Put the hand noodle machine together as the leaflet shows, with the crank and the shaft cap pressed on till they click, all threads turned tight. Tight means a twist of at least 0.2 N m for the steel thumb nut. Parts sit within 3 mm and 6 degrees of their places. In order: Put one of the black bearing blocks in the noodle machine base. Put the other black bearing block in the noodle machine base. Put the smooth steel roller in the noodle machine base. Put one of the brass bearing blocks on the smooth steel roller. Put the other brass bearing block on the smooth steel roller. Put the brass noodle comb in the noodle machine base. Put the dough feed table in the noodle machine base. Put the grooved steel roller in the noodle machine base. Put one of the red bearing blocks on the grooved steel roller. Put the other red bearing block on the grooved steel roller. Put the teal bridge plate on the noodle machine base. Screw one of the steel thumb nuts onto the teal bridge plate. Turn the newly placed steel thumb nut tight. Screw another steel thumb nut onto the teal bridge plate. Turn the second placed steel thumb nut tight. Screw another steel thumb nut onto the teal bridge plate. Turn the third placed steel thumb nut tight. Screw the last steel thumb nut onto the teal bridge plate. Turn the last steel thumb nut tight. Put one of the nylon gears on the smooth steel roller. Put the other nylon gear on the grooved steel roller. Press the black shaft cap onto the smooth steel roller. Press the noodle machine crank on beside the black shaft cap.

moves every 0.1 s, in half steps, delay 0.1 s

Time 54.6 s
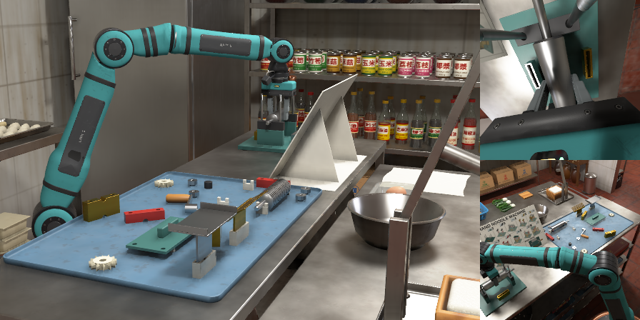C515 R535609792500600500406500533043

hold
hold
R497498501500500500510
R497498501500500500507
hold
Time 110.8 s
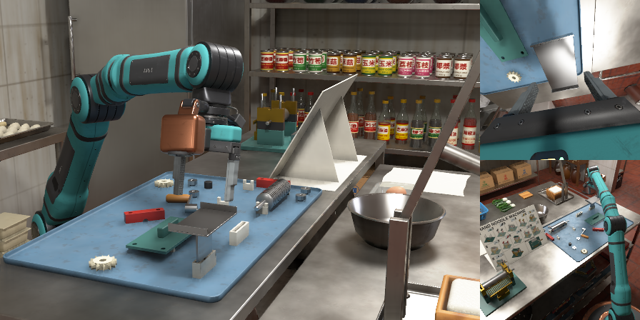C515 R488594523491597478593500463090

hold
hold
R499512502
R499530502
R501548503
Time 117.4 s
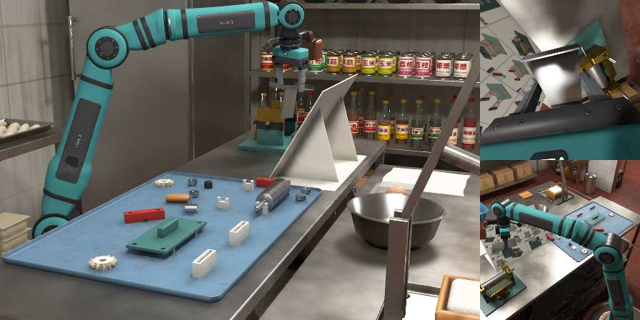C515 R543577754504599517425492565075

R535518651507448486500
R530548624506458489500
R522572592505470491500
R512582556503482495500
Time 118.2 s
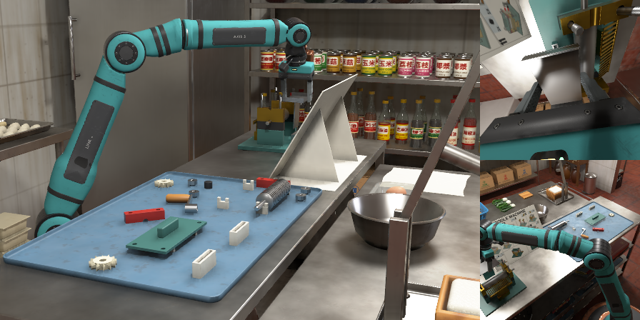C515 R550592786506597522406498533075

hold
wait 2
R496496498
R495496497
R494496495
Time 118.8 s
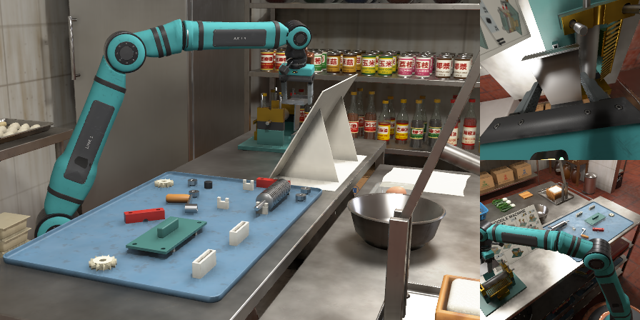C515 R551593786506597523406498533075

hold
hold
hold
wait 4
R497500496506500497500
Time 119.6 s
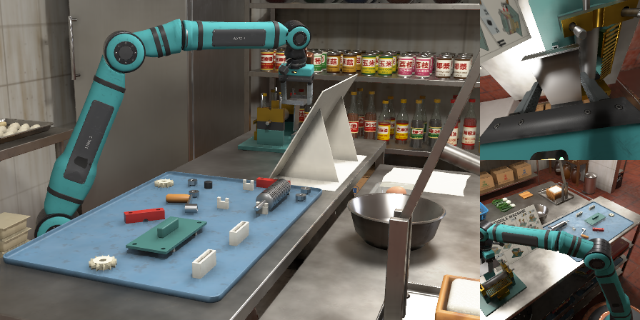C515 R550593785506597523406498533075

R497506494511500497500
R495510493511500497500
R497512494
R497508494
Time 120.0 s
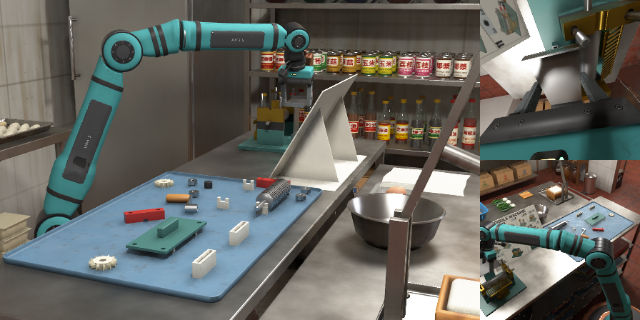C515 R550595785508596527406498533075

R497504494
R495500493
R496500495498500499500
R498506499496500500500
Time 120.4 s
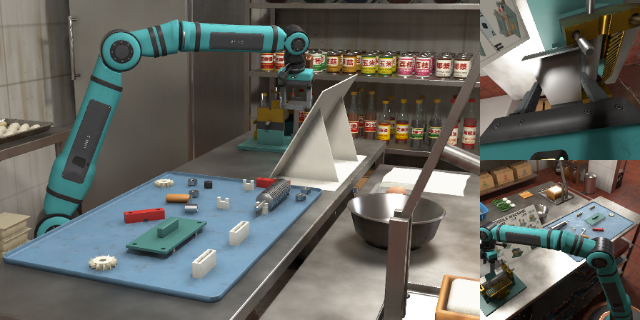C515 R550596784508596528406498533075

R500512504493500501500
R499522506492500503500
R499528506494500503500
R500530504
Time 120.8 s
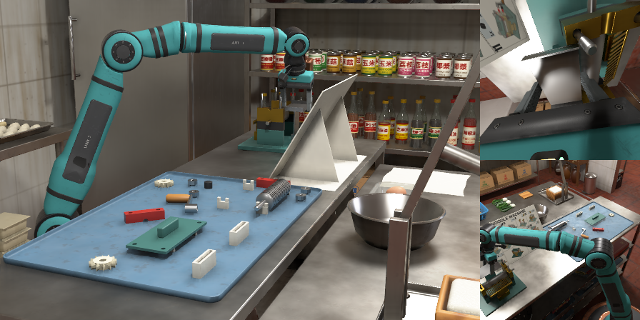C515 R550599785507597524406499533075

R499526502
R497516501
hold
hold
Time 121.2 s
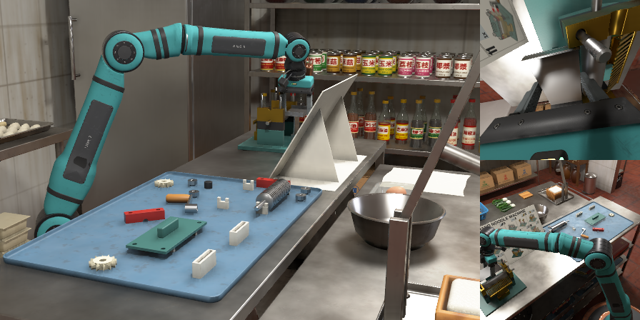C515 R550603785507597523406499533075

hold
hold
R500500500500500500510
R501500498500500500505
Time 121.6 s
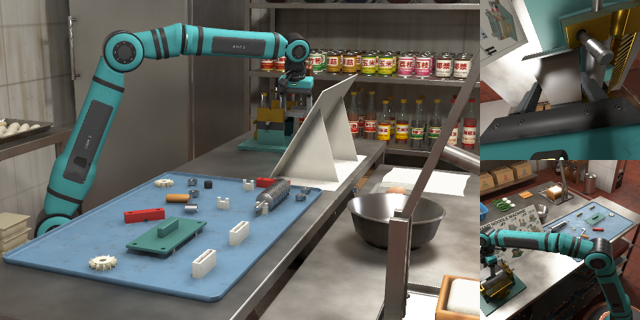C515 R550603785507597523406499533077

hold
R498498499
hold
hold
R498496499
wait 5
R500496500
hold
hold
R498474499
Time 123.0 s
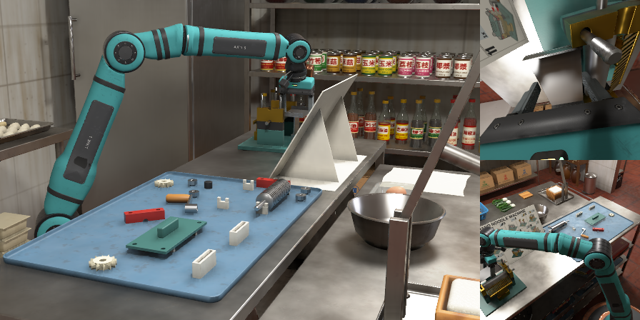C515 R551604785506597523406498533081

R496448498
R495414493
R487390482
R475384458497500501500
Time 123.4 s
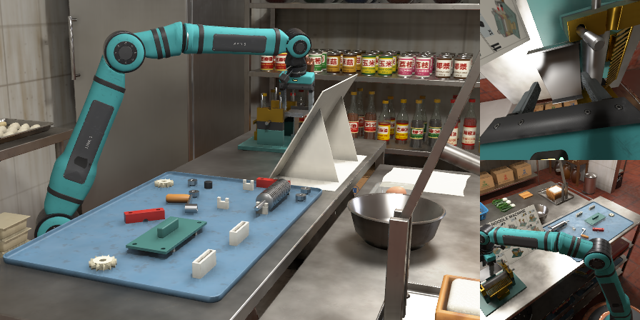C515 R551597785506597523406498533080

R459392431
R441422400495502502500
R429456376494502503500
R421488360492502503500
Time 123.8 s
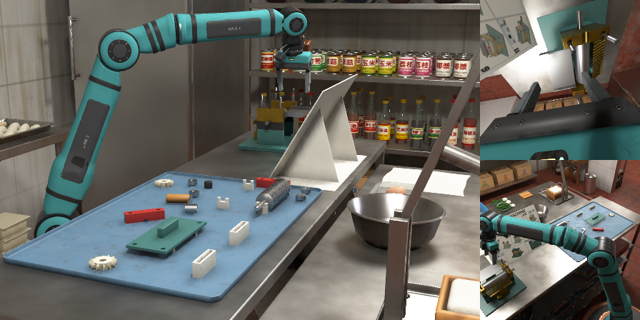C515 R546581776506597522406499533080

R421508353492502503500
R423520350492502503500
R426526347492500503497
R431528342492500503500
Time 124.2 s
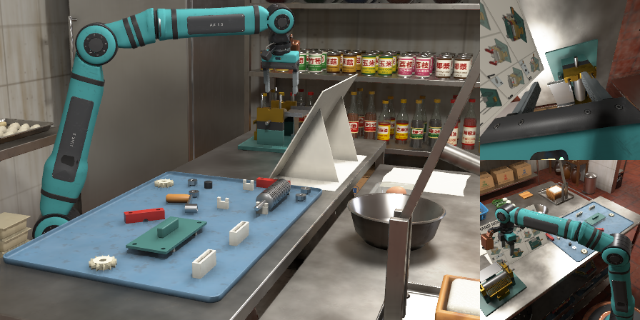C515 R534580753505598518406499534080

R437526339492500503500
R445526336492502503500
R452526336492502503500
R458526334492502503500
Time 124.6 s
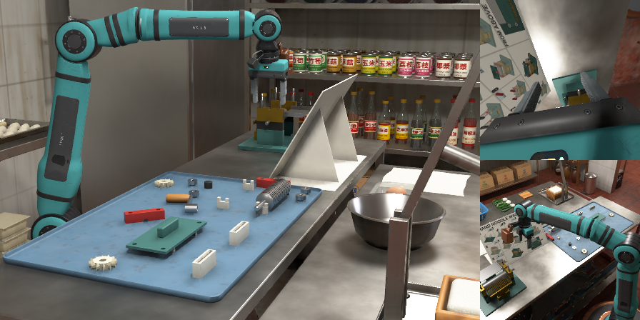C515 R524585727504599515406499534077

R466526331492502503495
R474526329492502503500
R483526329490502502497
R493526327490500502500
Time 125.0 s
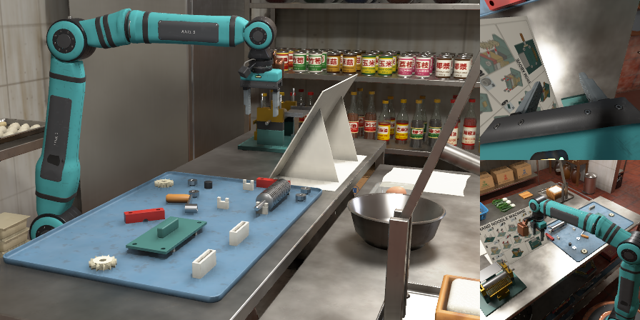C515 R518589700503599511406499535072

R501524329490500502497
R510524329492500503500
R515524328492502503497
R519524328492502503500
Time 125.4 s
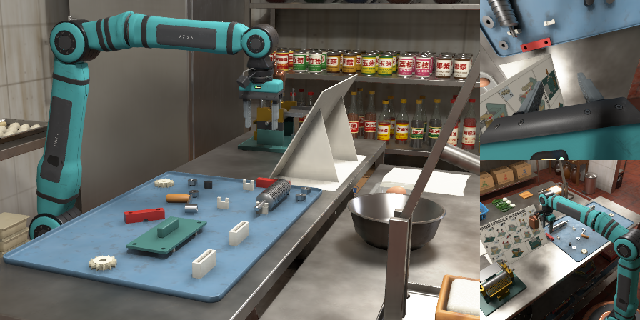C515 R518594673502600507407499536066

R521526329492502503496
R520526330492502503500
R520530335
R517548358493500501500
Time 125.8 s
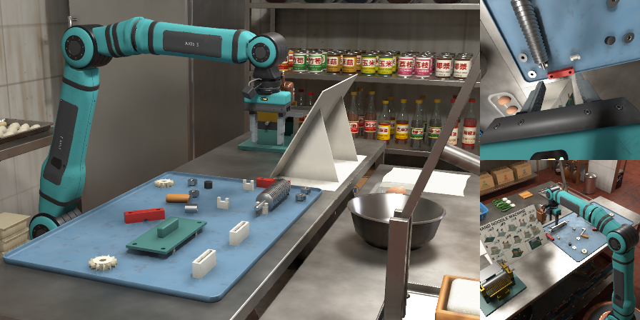C515 R521598646500600504407499537059

R514570386
R510578429
R504570462
R502546488
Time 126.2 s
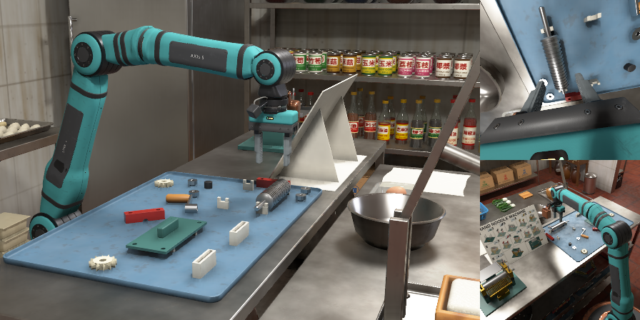C515 R524607625500600501407500537059

R499522497
hold
hold
hold
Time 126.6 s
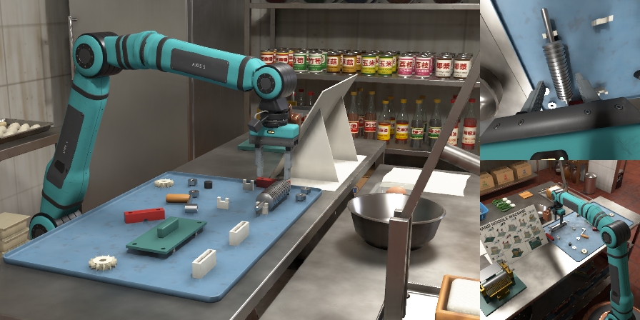C515 R524613624500600501407500537059

hold
hold
hold
R500498504
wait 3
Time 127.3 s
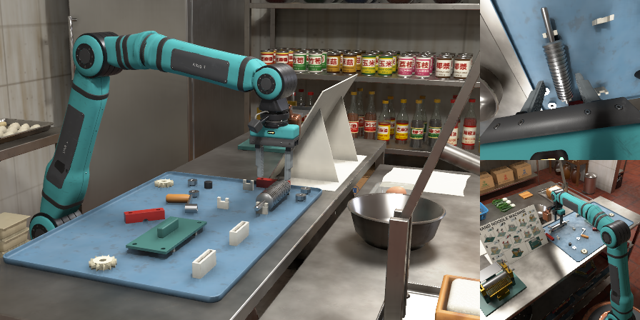C515 R524614624500600500407500537059

hold
R499514502
R499532502
R499550502
R499558502
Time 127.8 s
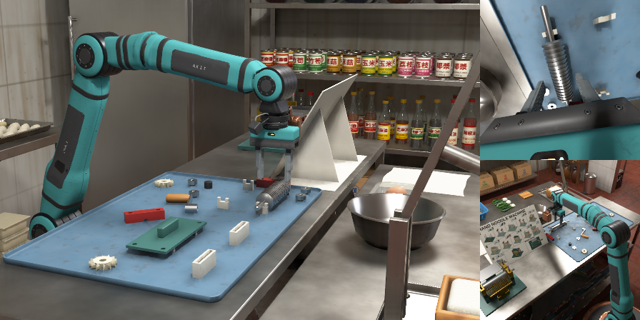C515 R524616624500600500407500537059

R499554502
R499542502
R499526502498502499500
hold
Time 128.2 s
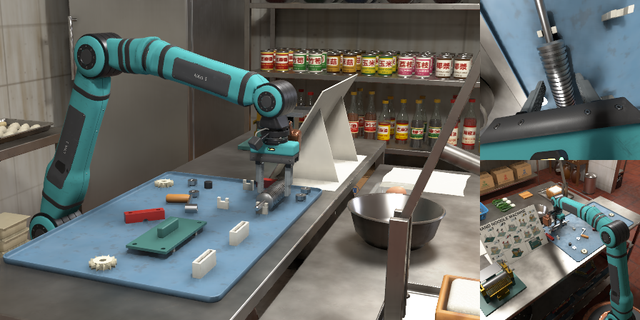C515 R524625624500600500407500537059

hold
R499498502500500500460
R497498501500500500460
R497498501500500500460
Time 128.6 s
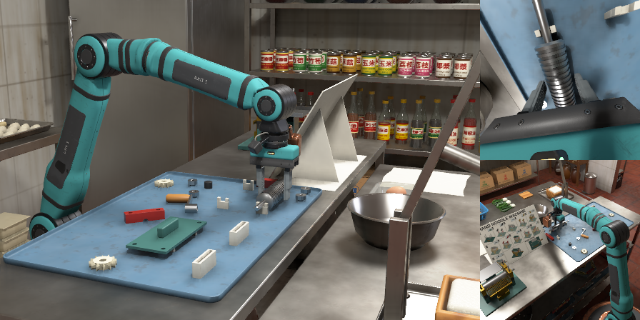C515 R524626624500600500407500537045

R497498501500500500490
R497498501500500500490
R499498502500500500490
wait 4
R497478501
R497458501
R498426504
R495402509
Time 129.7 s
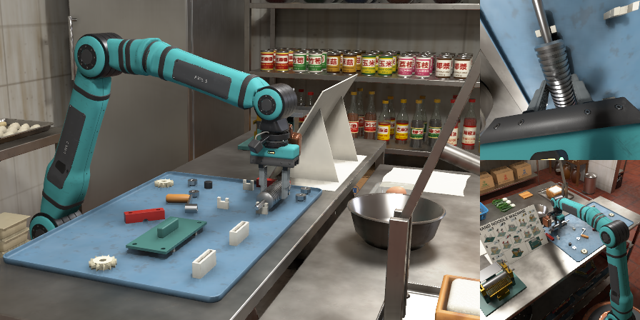C515 R524625624500600500407500537043

R494380524
R490372542
R483376572
R477392601500498500500
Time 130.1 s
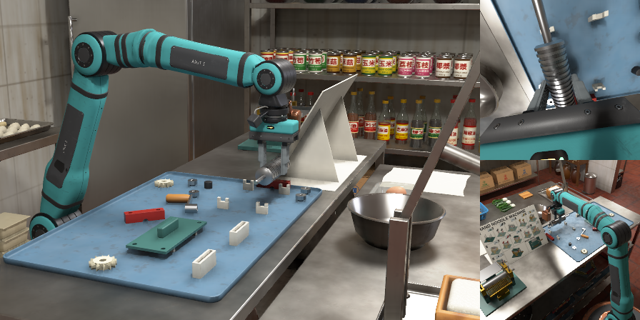C515 R524608627500600500407500537043

R471418629
R467440647
R465458660
R465468664
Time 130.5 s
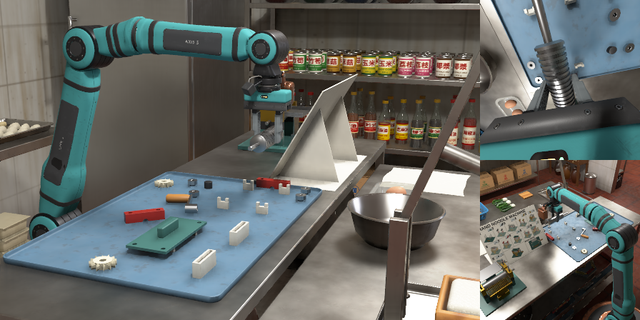C515 R520594645500600500407500537043

R465472667
R467472668
R472472668500498500500
R475472670
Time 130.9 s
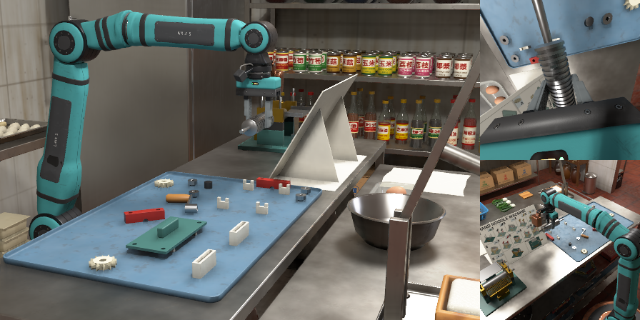C515 R515590672500600499407500537043

R482472671
R486472671502498501500
R493472670
R500472669
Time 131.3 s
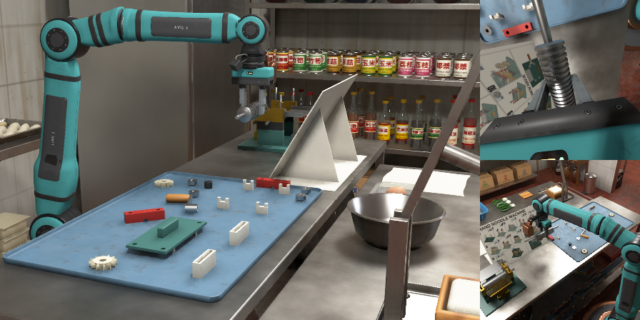C515 R512586699500600499407500536043

R507470668
R514470669501498498500
R524470668
R532470665
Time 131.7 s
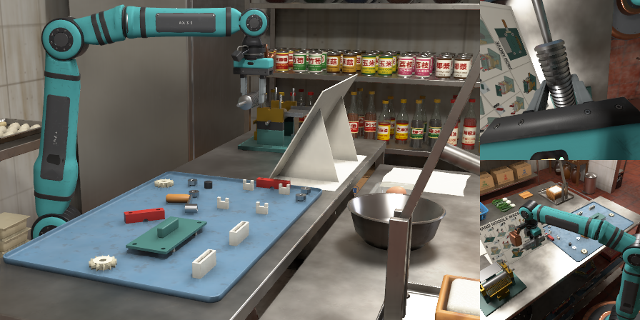C515 R513583727500600499406500535043

R544470663503498499500
R552470660
R559470659
R562472658500498500500
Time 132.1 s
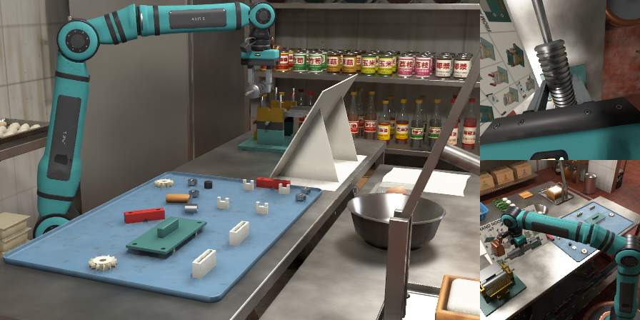C515 R519578753500600499406500534043

R561480656
R560492650
R550526625
R538560596
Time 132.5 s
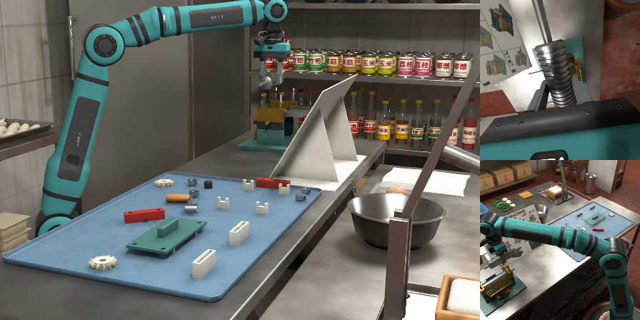C515 R529575778500600499406500534043

R523576559
R511570531
R503546511
hold
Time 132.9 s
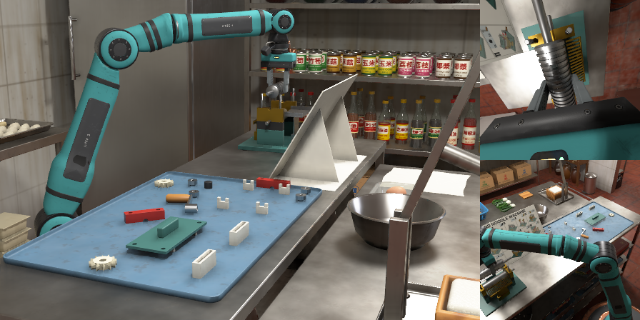C515 R534586791500600499406500533043

hold
hold
hold
hold
hold
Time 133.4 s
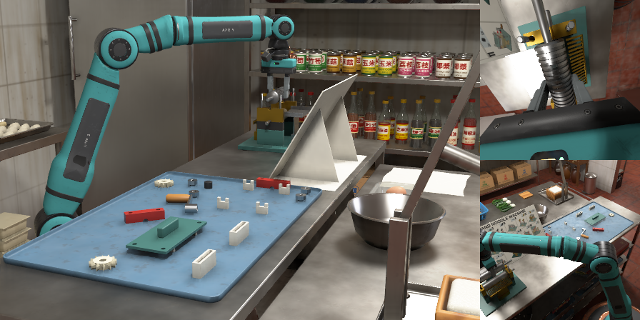C515 R535590791500600499406500533043

R497492496
R496492495
hold
hold
hold
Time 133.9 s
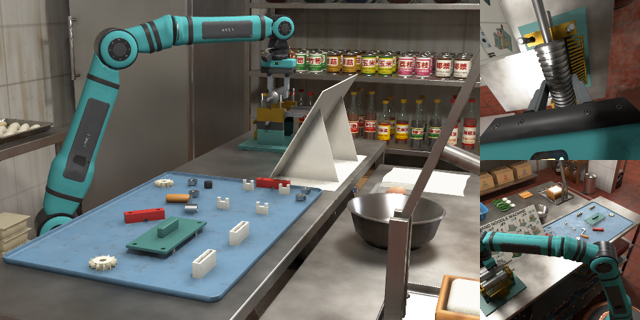C515 R534590791500600499406500533043

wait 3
R497500501
R496506503500498500500
R496512503
R497514501
R496518498
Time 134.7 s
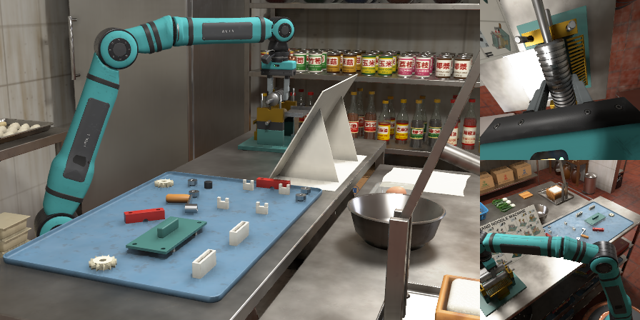C515 R534592791500600499405500533043

R496518498
R496520498
R496518500
R497512501
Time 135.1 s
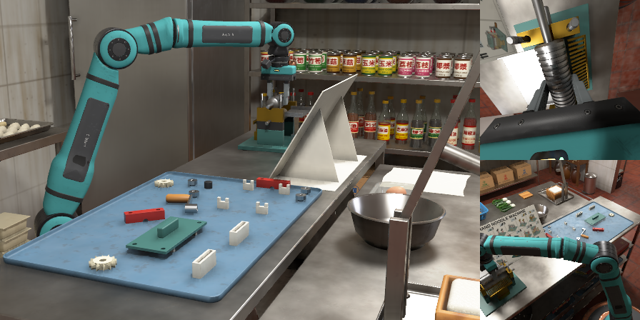C515 R534596791500600499405500533043

hold
R498496499
hold
hold
R498500499500500500510
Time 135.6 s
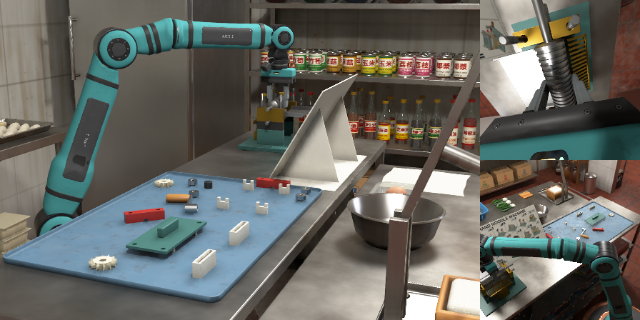C515 R534598791500600500406500533043

R498500499500500500507
hold
R498498499
hold
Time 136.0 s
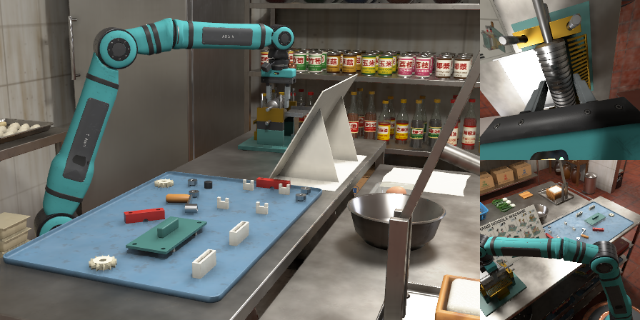C515 R534598791500600500406500533050

R496496498
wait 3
R498478499
R498454499
R497426496501502498500
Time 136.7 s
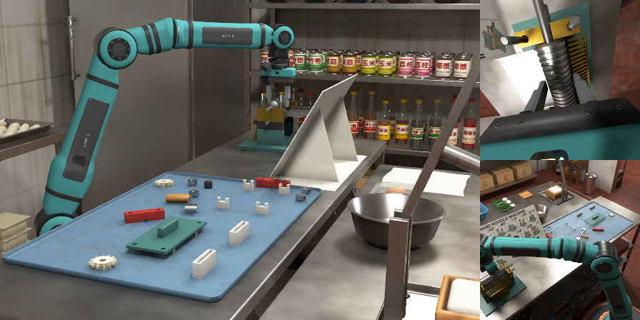C515 R534596791500600500406500533050

R495410488501506498503
R493406461503526499500
R491412426505550498505
R490436389507576499500
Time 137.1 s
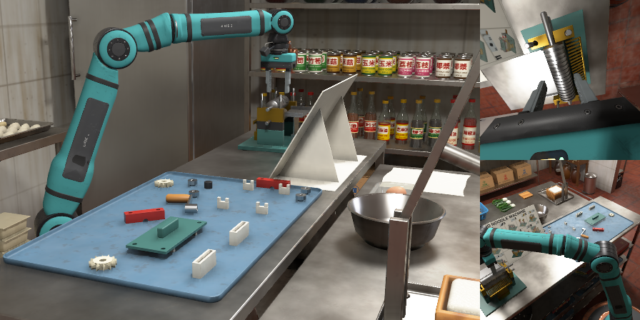C515 R534583788500600501408500540058

R488460363509592500505
R487480351511600501500
R487488347511604501504
R486490344512604504500
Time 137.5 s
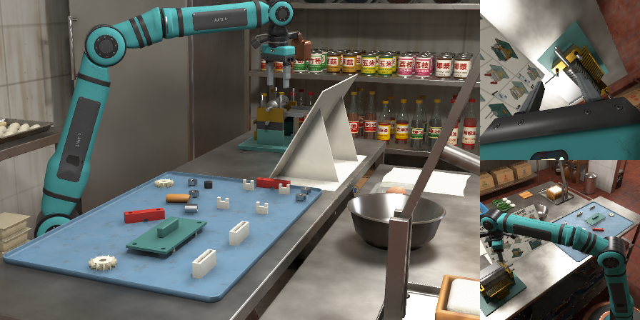C515 R533577767502600506439496579067

R486492344512604504505
R486492344512604506500
R486492344512604506505
R486490344513604509500
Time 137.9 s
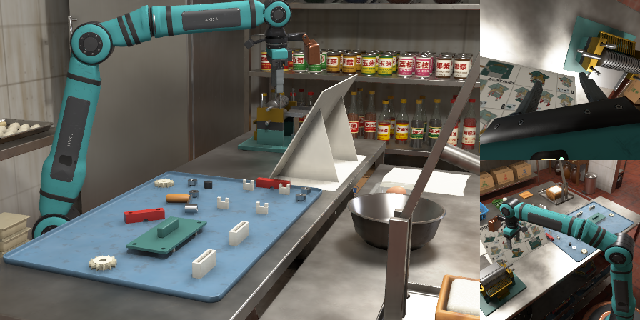C515 R531576742504599512494489599077

R484490343512604511505
R487492342514604512500
R487492342515604515504
R486490344515604515500
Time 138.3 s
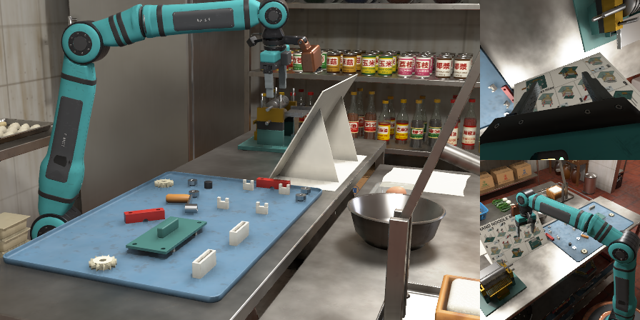C515 R529575716506598517551482584086

R486490344516604517505
R486492344515602519500
R487494342517602520505
R487498342518600521500
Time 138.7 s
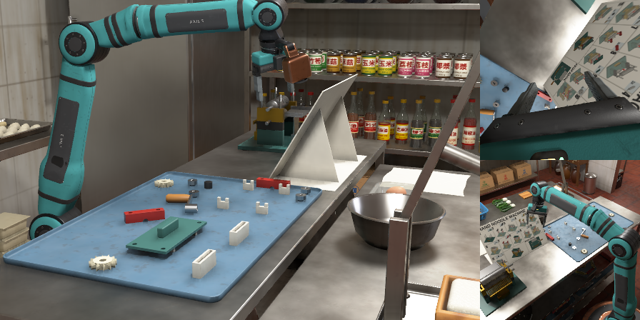C515 R528573691508597522590483540096

R487506347518598523503
R488530363516588522500
R491560383513576518500
R493588413511556514500
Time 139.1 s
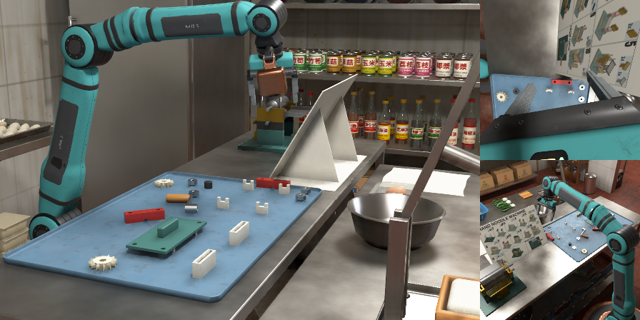C515 R526576667510596528599493486099

R494606443506538510500
R495612470
R496614487501510503500
R497612496
